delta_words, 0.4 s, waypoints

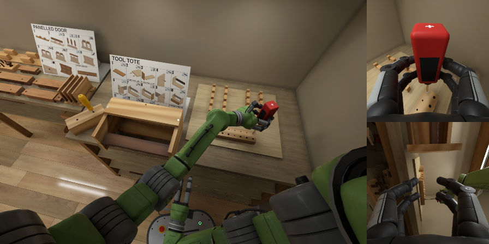R 10 717 186, 21 -7 97, -1 -100 -7, 36, tips 18 -26 147, 18 26 146, -18 26 146, -18 -26 146. L 351 586 421, 90 32 30, 32 -1 -95, 35, tips 19 25 146, 18 -25 145, -18 -25 145, -18 26 146. Base. Camera 1557, 0 83 56, 100 0 0

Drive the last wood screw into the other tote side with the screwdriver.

R right 0 open 1t500499500i500500500m500500500r500500500 L left 5 up 57 away 1 tipaway 0 close 15t499461479i499550469m499549470r499449469 B500500500
